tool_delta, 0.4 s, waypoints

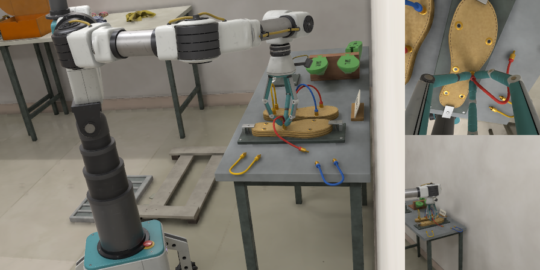R 146 653 1429, -5 99 -12, -43 -14 -89, 6, tips 0 -9 198, 9 5 199, -8 5 199. Base. Camera 1511, -7 42 91, 99 16 0

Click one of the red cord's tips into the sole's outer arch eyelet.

R500497512500500500494t500511496i484491493m517490493 B500500500
